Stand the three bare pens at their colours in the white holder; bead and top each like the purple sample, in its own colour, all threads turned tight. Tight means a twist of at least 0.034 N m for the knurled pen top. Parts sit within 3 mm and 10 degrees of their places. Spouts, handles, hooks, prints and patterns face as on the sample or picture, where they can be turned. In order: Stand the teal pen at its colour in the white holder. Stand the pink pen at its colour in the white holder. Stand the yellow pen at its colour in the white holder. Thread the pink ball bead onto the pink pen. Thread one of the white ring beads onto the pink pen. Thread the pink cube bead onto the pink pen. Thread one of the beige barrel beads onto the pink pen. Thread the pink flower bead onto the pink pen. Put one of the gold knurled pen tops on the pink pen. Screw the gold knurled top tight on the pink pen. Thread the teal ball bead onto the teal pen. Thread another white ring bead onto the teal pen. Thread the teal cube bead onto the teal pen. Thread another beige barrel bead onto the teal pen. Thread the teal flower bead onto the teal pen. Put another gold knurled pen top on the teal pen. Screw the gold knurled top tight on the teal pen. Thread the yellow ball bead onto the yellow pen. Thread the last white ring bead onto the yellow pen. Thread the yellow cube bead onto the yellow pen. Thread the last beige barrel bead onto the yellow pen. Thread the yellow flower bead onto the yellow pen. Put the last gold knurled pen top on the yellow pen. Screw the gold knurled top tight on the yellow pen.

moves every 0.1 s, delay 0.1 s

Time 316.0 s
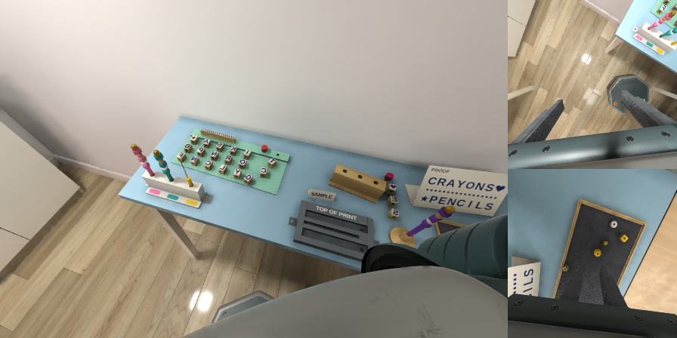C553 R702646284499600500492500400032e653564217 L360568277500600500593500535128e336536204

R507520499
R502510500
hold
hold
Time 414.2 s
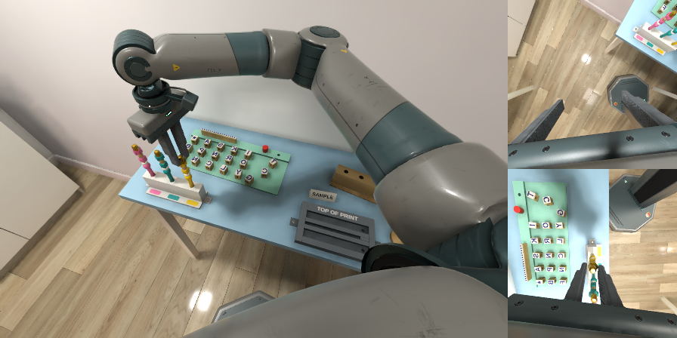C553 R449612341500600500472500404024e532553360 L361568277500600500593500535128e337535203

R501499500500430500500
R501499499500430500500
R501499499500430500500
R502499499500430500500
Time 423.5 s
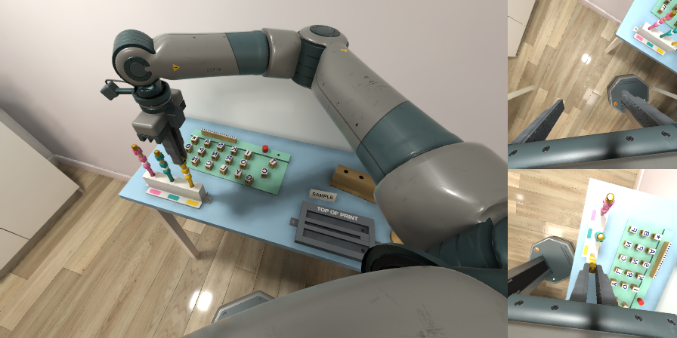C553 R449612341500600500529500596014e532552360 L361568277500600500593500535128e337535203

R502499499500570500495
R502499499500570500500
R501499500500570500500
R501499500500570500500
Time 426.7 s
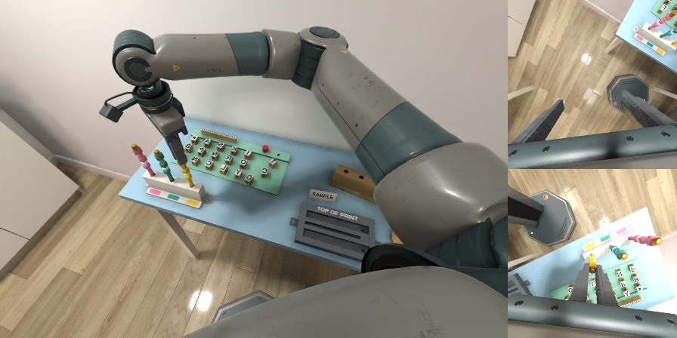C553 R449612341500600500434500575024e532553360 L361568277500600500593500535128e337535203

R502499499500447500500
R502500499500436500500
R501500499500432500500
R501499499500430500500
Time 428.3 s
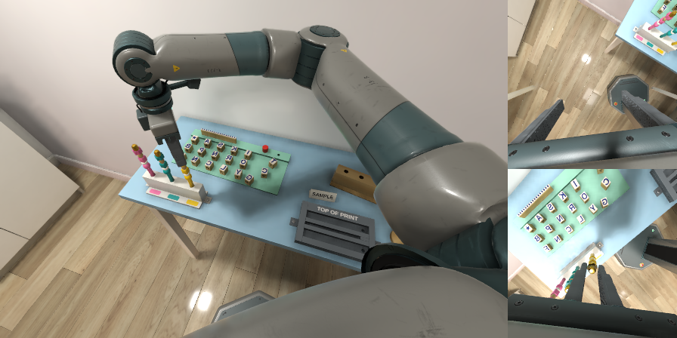C553 R450612341500600500557500418024e532552360 L361568277500600500593500535128e337535203

R501499499500430500500
R501499499500430500500
R501499500500430500500
R502499500500430500500
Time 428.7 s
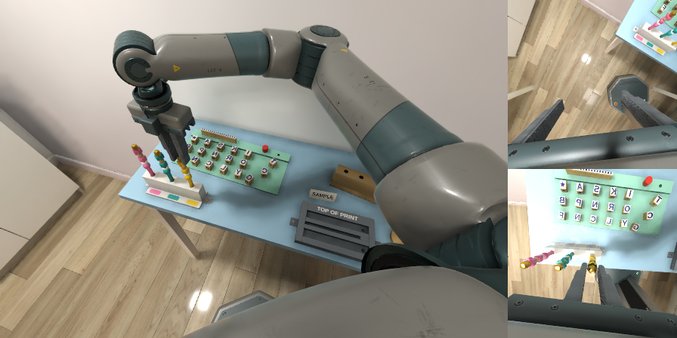C553 R449612341500600500599500483024e532552360 L361568277500600500593500535128e337535203

R502499499500430500500
R502499499500430500500
R502500499500430500500
R501500499500430500500
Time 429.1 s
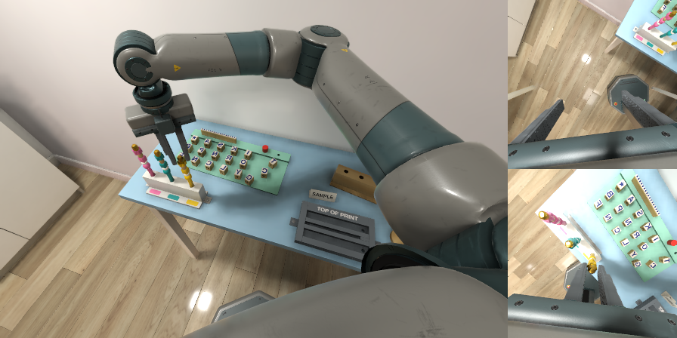C553 R449612341500600500581500559024e532552360 L361568277500600500593500535128e337535203

R501500499500430500500
R501499499500430500500
R502499499500442500500
R502499499501463500500
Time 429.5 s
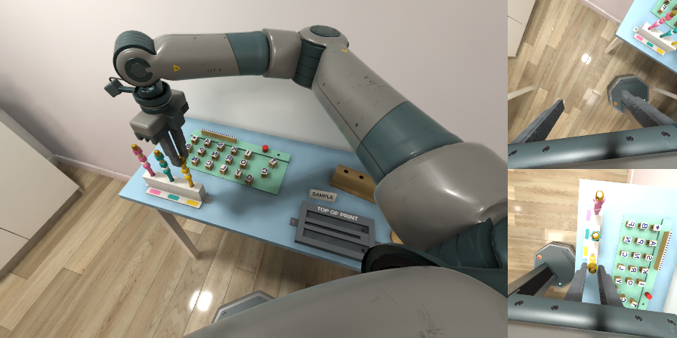C553 R449612341500600500517500599024e532552360 L361568277500600500593500535128e337535203

hold
hold
R501499500500499500500
hold
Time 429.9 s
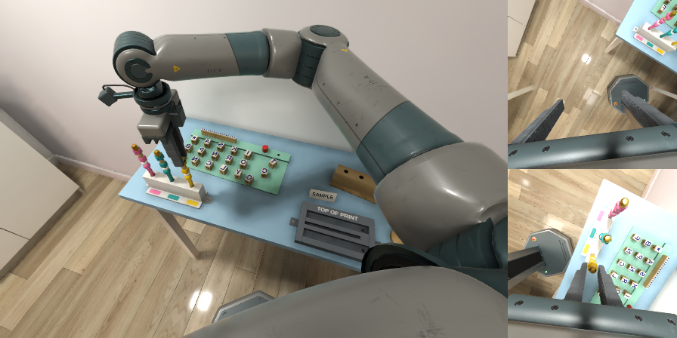C553 R450612341500600500502500600024e532552360 L361568277500600500593500535128e337535203

hold
R502499499500522500486
R502499499500544500500
R502499499500562500500
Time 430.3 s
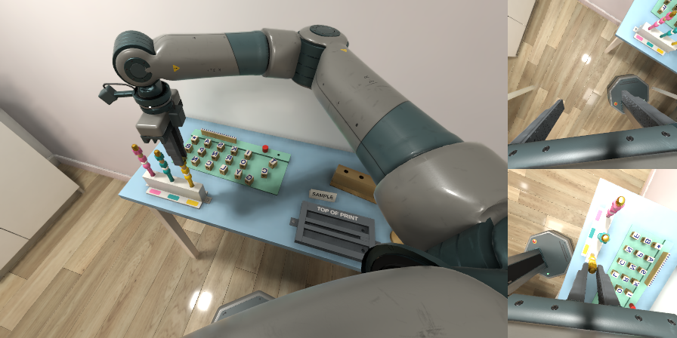C553 R450612341500600500521500598015e532552360 L361568277500600500593500535128e337535203

R501499499500568500500
R501499499500569500500
R501499499500570500495
R502499499500570500500
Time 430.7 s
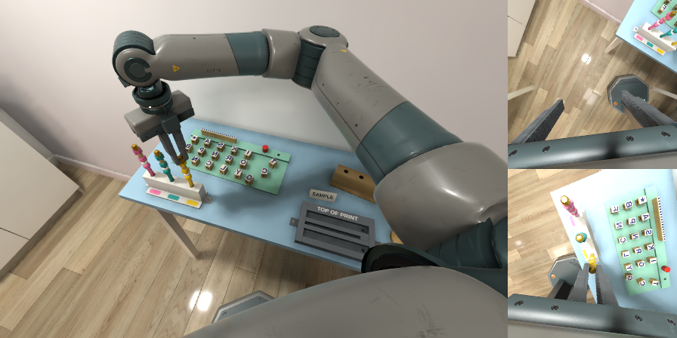C553 R449612341500600500583500555015e532553360 L361568277500600500593500535128e337535203

R502499499500570500500
R502499500500570500500
R502499500500570500500
R501499500501570500500
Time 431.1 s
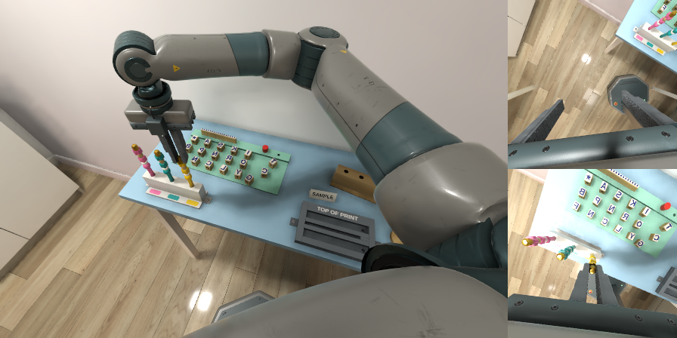C553 R449612341500600500599500489015e532553360 L361568277500600500593500535128e337535203

R501499499501570500500
R501499499501570500500
R502499499500570500500
R502499500500570500500e500499500
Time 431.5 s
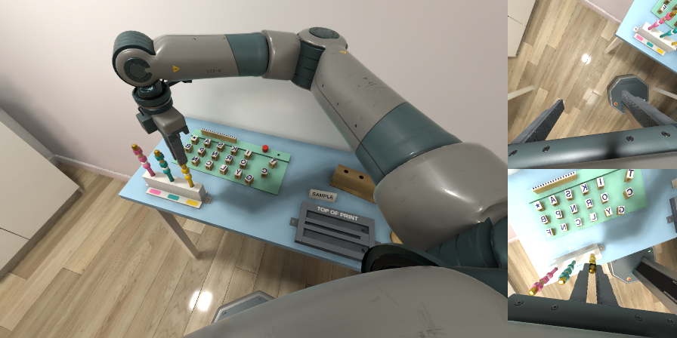C553 R449612341500600500553500415015e532553360 L361568277500600500593500535128e337535203

R502499500500570500500
R502498500501570500500
R502498499501569500500
R502498499501569500500
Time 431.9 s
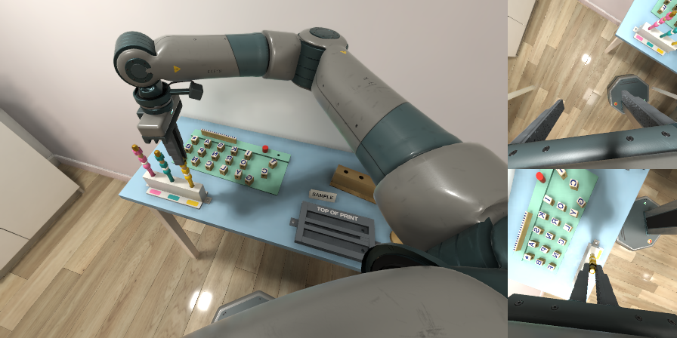C553 R449612341500600500477500403015e532553360 L361569277500600500593500535128e337535203

R501499499500570500500
R501499500500570500500
R501499500500570500500
R502499499500570500500
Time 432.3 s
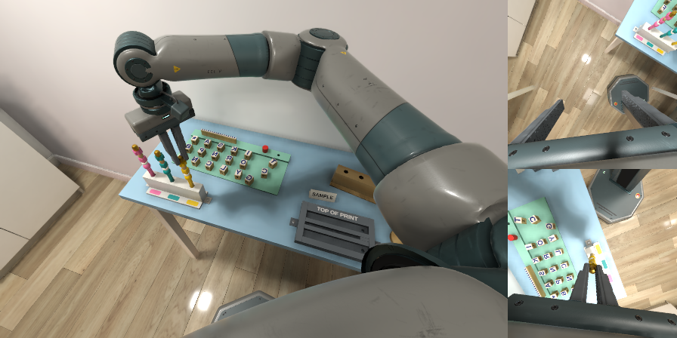C553 R449612341500600500415500448015e532554360 L361569277500600500593500535128e337535203

R502499499501570500500
R502499499501570500500
R502499499500570500500
R502499499500570500500
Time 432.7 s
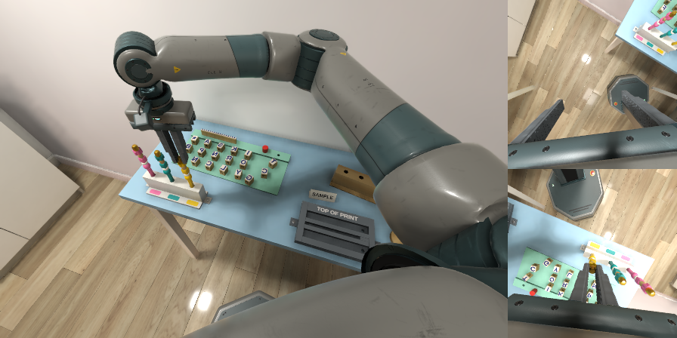C553 R449612341500600500403500524015e532554360 L361569277500600500593500535128e337535203

R501499499500566500500e499497500
R501499499500548500500
hold
R501499499500510500500
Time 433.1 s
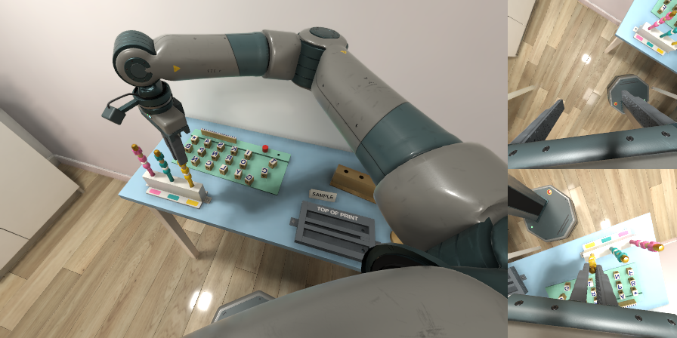C553 R449612341500600500432500573015e532553360 L361568277500600500593500535128e337535203

hold
hold
hold
R502499500500478500510
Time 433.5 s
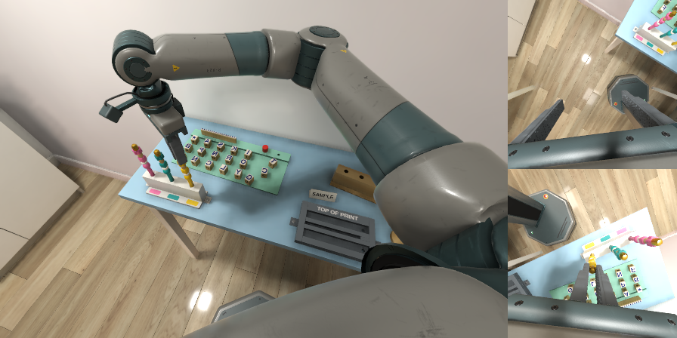C553 R449612341500600500435500576015e532553360 L361568277500600500593500535128e337535203

R502499500500456500500
R502499500500439500500
R502499499500433500500
R502499499500432500500
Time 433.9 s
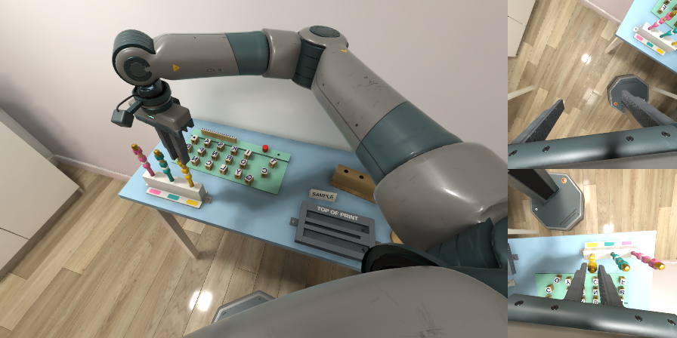C553 R449612341500600500405500530025e532553360 L361568277500600500593500535128e337535203

R502499499500431500500
R502499499500431500500
R501499499500431500500
R501499499500431500500
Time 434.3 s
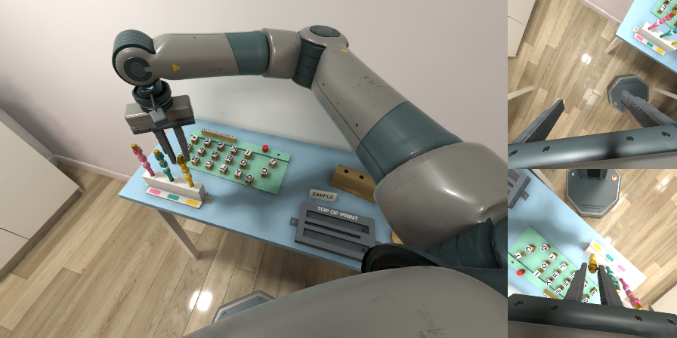C553 R450612341500600500411500454025e532552360 L361568277500600500593500535128e337535203

R501499499500431500500
R501499500500431500500
R502499500500431500500
R502499500499431500500
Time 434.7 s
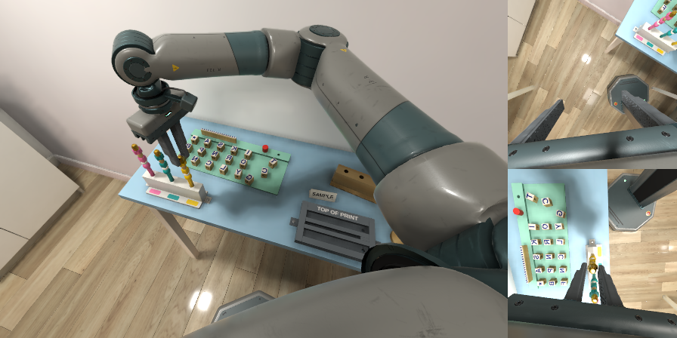C553 R449612341500600500470501405025e532552360 L361568277500600500593500535128e337535203

R502499499499431500500
R501499499499431500500
R501499499500434500500
R501499499500452500500
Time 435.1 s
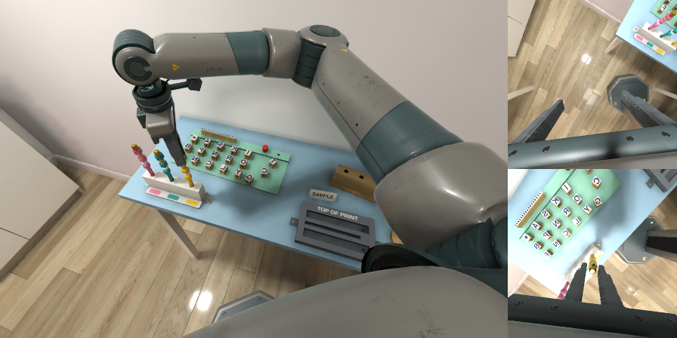C553 R449612341500600500545500411025e532552360 L361568277500600500593500535128e337535203

hold
R502499499500490500500
hold
hold
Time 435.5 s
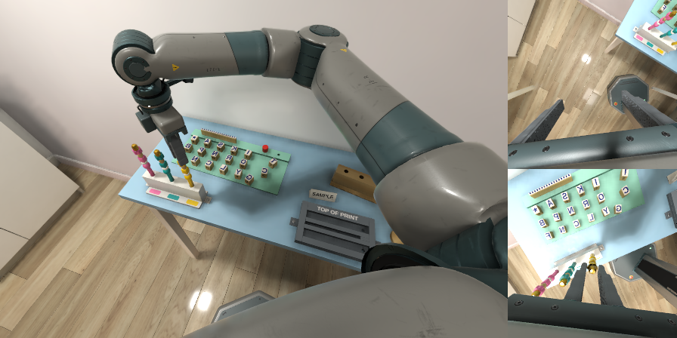C553 R450612341501600500565500424025e532552360 L361568277500600500593500535128e337535203

hold
R501499499500519501486
R501500499500539501500
R501500499500554500500
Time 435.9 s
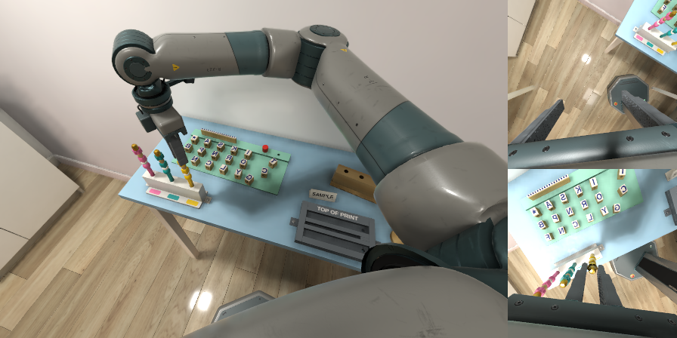C553 R450612341500600500551500414015e532552360 L361568277500600500593500535128e337535203

R501500499500559500500
R501500499500561500500
R502500499500560500495
R502500499500552500500
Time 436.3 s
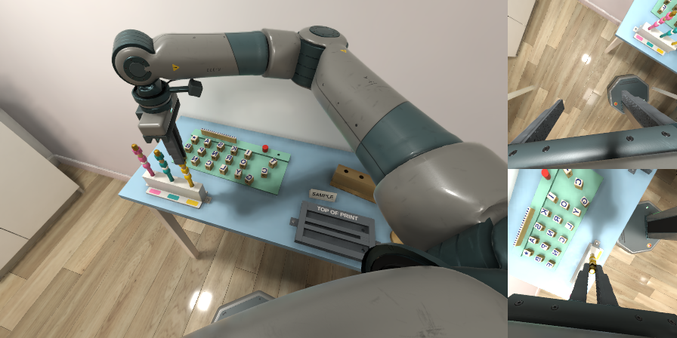C553 R449612341500600500486500401015e532553360 L361568277500600500593500535128e337535203

R502500500500542500500
R502500500501535500500
R501500500501532500500
R501500499501531500500
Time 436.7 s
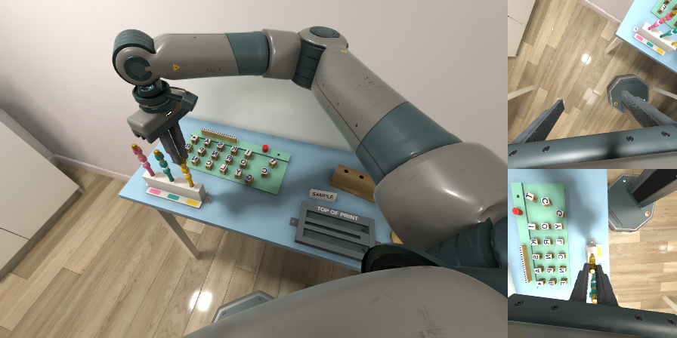C553 R449612341500600500444500417015e532553360 L361568277500600500593500535128e337535203

R501500499500531500500
R502500499500530500500
R502500500500530500500
R502500500501530500500
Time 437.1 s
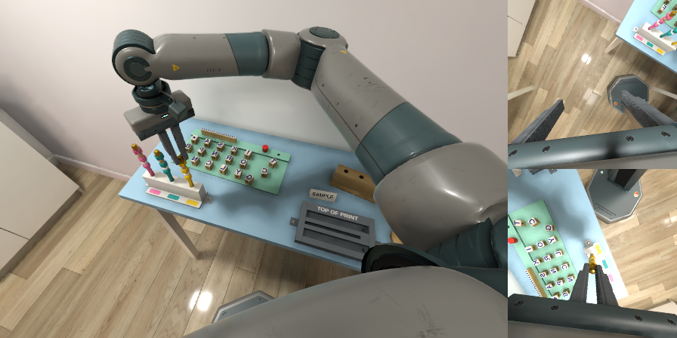C553 R449612341500600500419500441015e532553360 L361568277500600500593500535128e337535203

R501500500501530500500
R502500499501525500500
R502500499500518500500
R501499500500498500500
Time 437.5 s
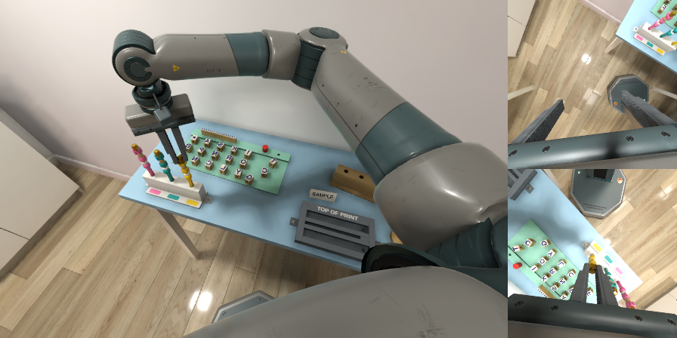C553 R449612341500600500406500467015e532553360 L361568277500600500593500535128e337535203

R501499500500493500500
hold
hold
hold
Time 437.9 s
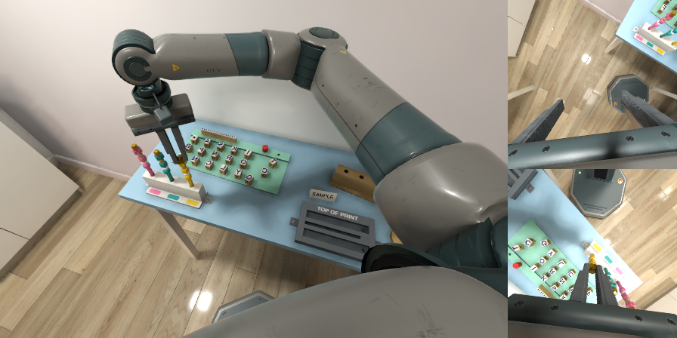C553 R449612341500600500408500462015e532553360 L361568277500600500593500535128e337535203

R502499499500508500500
R502499499500516500500
R502499499500516500500
hold
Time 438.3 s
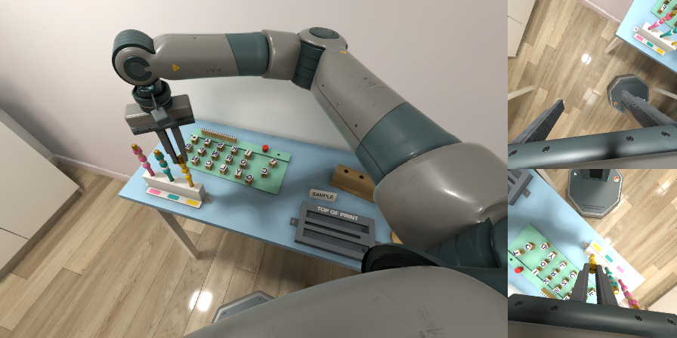C553 R449612341500600500404500471015e532553360 L361568277500600500593500535128e337535203

hold
hold
hold
R501499500500495500500
R501499500500489500500
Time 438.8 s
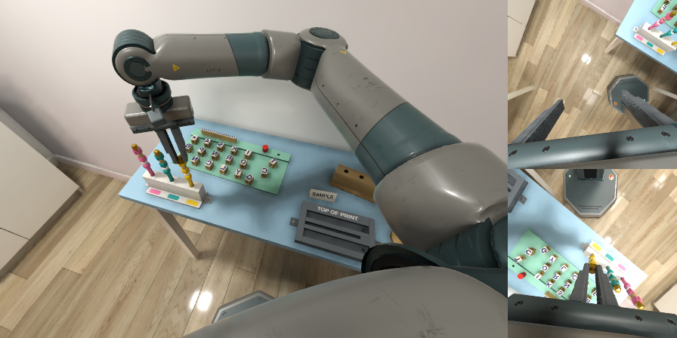C553 R449612341500600500403500476014e532553360 L361568277500600500593500535128e337535203

R501499500500489500500
R502499499501493500526
hold
hold
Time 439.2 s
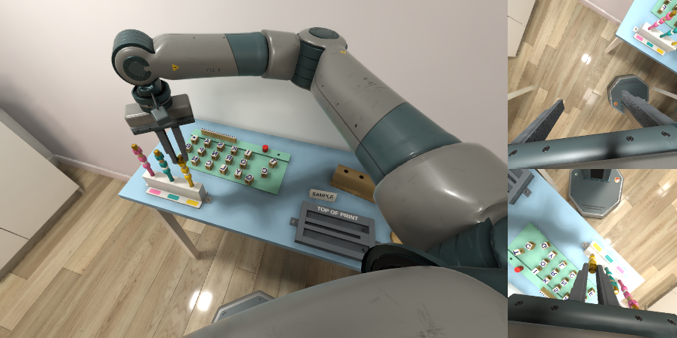C553 R449612341501600500406501466040e532553360 L361568277500600500593500535128e337535203

hold
R501498499
R501491500
R501482500
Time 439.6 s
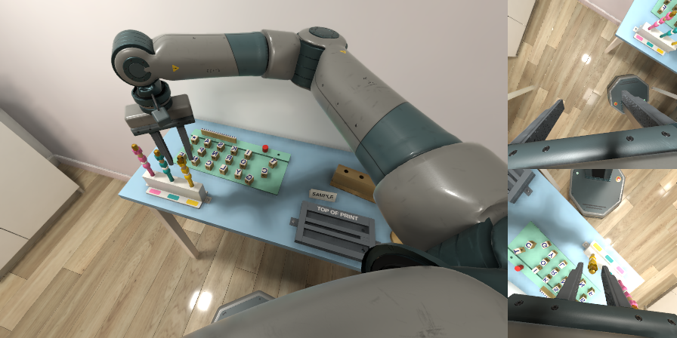C553 R449611341501600500406501466040e531553360 L361568277500600500593500535128e337535203

R501467499
R502456498
R501449499e500459498
R502449499e499453496
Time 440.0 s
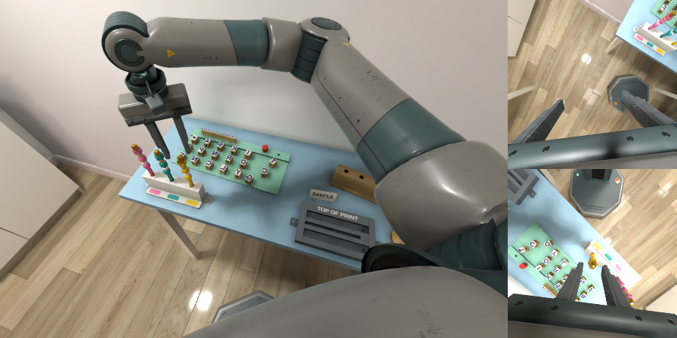C553 R449601341500600500406501466040e531545360 L361568277500600500593500535128e337535203

R502457499
R502468499
R502482499
hold
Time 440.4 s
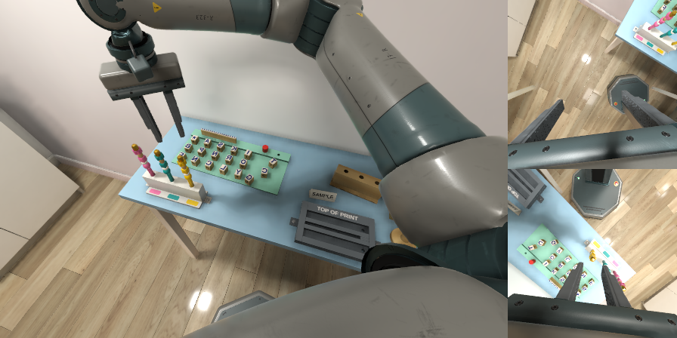C553 R449588341501600501406501466040e531534359 L361568277500600500593500535128e337535203

hold
hold
hold
hold
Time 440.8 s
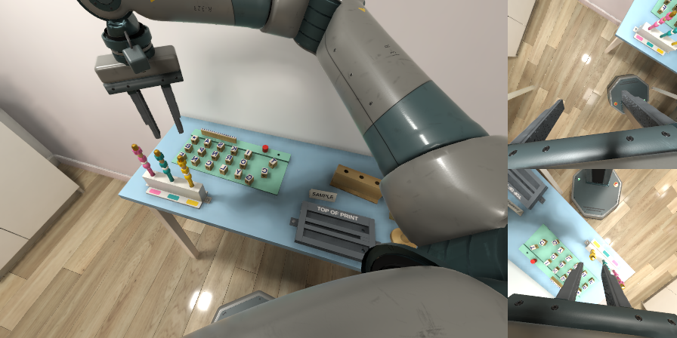C553 R449587341501600500406501466040e531534359 L361568277500600500593500535128e337535203

hold
hold
hold
hold
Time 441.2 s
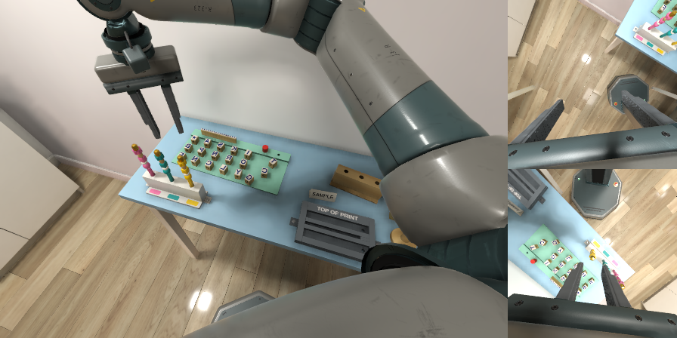C553 R449587341501600500406501466040e531534359 L361568277500600500593500535128e337535203

hold
hold
hold
hold
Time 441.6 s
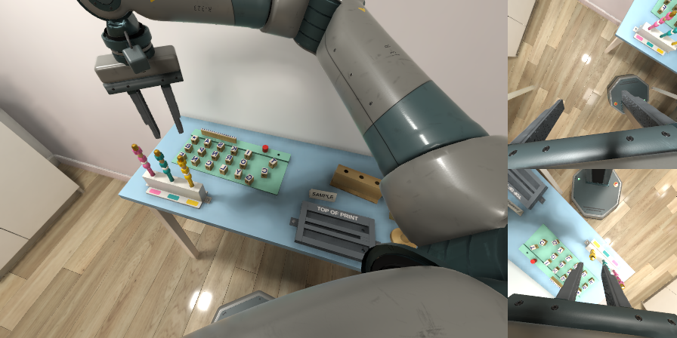C553 R449587341501600500406501466040e531534359 L361568277500600500593500535128e337535203

done
